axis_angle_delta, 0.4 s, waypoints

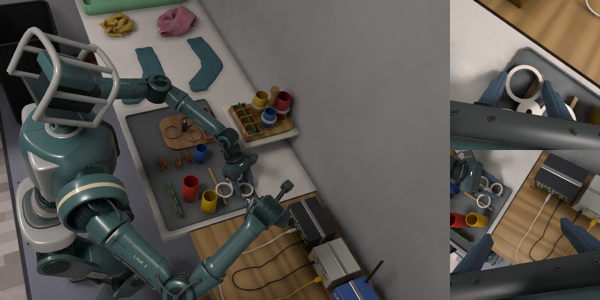R 506 -365 279, 35 36 -86, 70 -71 -1, 110. L 581 -121 31, 22 -51 -83, -92 -40 0, 57. Base. Camera 28 -872 1369, 32 54 -78, 92 -38 11

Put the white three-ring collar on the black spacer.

left position: -0.8 3.6 4.6; rotation: 0.00 -0.01 1.00 10.4; gripper: 5.1
base: 0.0 0.0 0.0
